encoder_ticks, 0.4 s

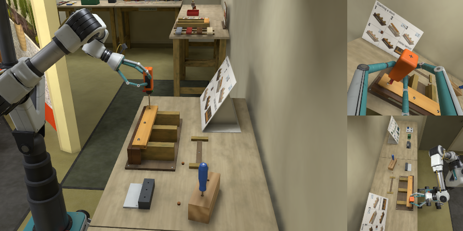R joints 131 -14 -100 97 -110 88 22, 504 232 261, 85 -1 -53, 0 -100 2, 40, tips 0 -36 199, 18 12 198, -17 11 198. Torso joints 330. Base. Camera 699 -1232 815, -5 89 -45, 100 4 -2
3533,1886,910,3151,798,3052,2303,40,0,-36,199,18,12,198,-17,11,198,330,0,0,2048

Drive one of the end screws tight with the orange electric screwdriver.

3529,1882,905,3150,799,3051,2301,24,0,6,185,3,-18,187,-8,-17,190,330,0,0,2048
